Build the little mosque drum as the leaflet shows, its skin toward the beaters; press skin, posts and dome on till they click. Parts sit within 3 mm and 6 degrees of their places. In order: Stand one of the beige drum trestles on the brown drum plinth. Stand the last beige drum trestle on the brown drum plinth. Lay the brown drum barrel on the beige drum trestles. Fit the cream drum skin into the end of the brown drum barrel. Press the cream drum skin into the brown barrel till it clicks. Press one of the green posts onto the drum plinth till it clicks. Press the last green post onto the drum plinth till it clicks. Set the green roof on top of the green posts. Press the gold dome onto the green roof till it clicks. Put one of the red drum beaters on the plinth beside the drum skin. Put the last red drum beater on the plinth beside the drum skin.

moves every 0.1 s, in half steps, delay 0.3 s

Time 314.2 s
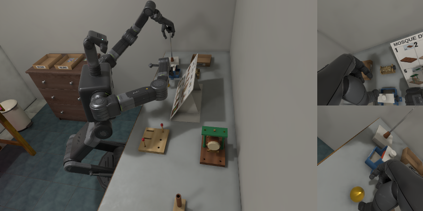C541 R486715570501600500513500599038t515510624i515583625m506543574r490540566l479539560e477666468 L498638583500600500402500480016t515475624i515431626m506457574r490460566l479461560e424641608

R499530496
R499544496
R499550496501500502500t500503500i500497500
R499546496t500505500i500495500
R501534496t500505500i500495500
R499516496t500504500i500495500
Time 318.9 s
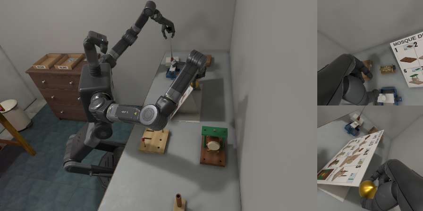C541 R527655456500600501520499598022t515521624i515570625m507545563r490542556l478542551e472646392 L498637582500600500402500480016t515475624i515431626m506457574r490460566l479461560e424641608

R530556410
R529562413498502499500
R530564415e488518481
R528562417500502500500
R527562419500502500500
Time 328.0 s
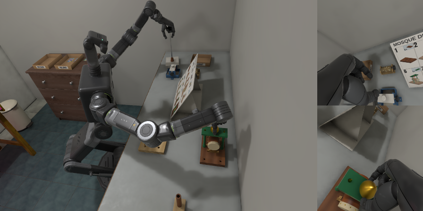C541 R543689411498600494523507597025t515519624i514572625m507545563r490543556l478542551e468659384 L498637582500600500402500480016t515475624i515431626m506457574r490460566l479461560e424641608

Rt500497500i500505500r500499504l501498505
Rm500500506r500499503
Rm500500506r500497504
R496494501504500499500r500498504l500500502
R496492499508500498500r500498503
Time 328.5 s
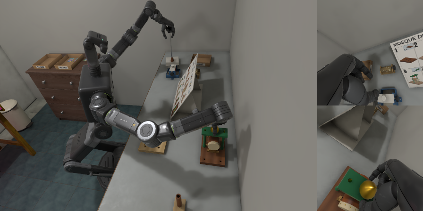C541 R543689411498600494523507597032t514514624i514579625m507544569r490542560l479539555e468659384 L498637582500600500402500480016t515475624i515431626m506457574r490460566l479461560e424641608

R498490499510500497500r500500502l500500502
R498492499508500498500r500500502e499492496
Rl500500502e499494498
Rr500501501
hold
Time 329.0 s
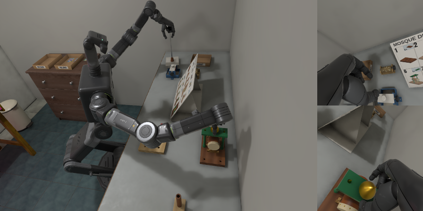C541 R543688411500600499523501597033t514514624i514579625m507544574r490539565l478539558e467659383 L498637582500600500402500480016t515475624i515431626m506457574r490460566l479461560e424641608

Rl501500500
hold
Rt501505500i501495500
R498496501
Rt500505500i500495500
Rt500504500i500496500
R498498501t500503500i500496500
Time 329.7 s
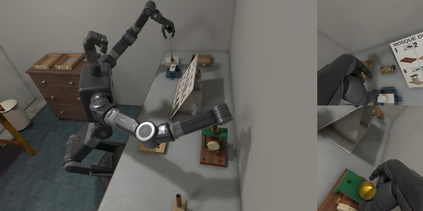C541 R543688411500600500523500597029t515516624i515577625m507544574r490540566l479539559e467659382 L498637582500600500402500480016t515475624i515431626m506457574r490460566l479461560e424641608

Rt500503500i500496500
hold
Rt501511498i501489498m500500498r500500498l500500498
Rt501519495i502482495m500500497r500500497
Rt502521495i503480495m500500497l501500497
Rt502522495i503479494m500500497r500500497
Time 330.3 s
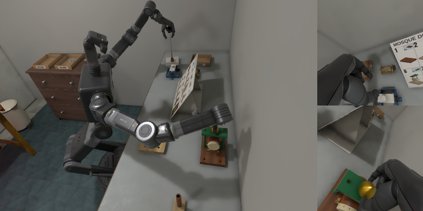C541 R543688411500600500523500597022t515521624i515572625m507544573r490540565l479539559e467659383 L498637582500600500402500480016t515475624i515431626m506457574r490460566l479461560e424641608

Rm500500497r500500497l501500498
Rm500500497r500500497l500500498
Rm500500497r500500497l500500498
hold
Rm500500497r500501497l500501498
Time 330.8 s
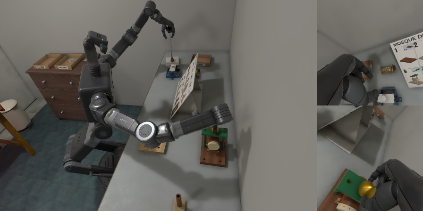C541 R543688411500600500523500597020t515522624i515571625m507544568r490540561l479539555e467659383 L498637582500600500402500480016t515475624i515431626m506457574r490460566l479461560e424641608

hold
hold
R498502501m500501498r499501499l500501499
R498506501
R498508501
R498510501r500501499l500501499
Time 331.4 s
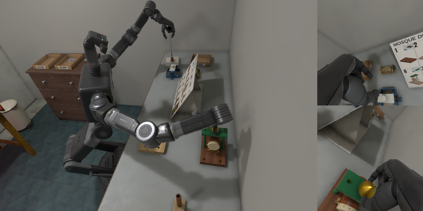C541 R543688411500600500523500597021t515522624i515571625m507544564r490541557l479541552e467659383 L498637582500600500402500480016t515475624i515431626m506457574r490460566l479461560e424641608

hold
hold
R498504501
R498500501
R498496501
R498494501
